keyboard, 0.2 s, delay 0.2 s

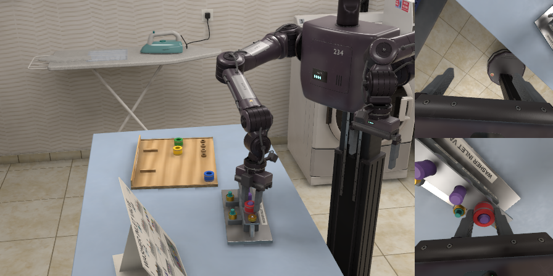R 120 907 1467, -9 99 -10, 76 0 -65, 36. L 432 665 1315, 0 100 0, -67 0 74, 110. Base. Camera 1861, -1 42 91, 100 2 0

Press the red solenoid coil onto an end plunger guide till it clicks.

R> a1 f6 x9
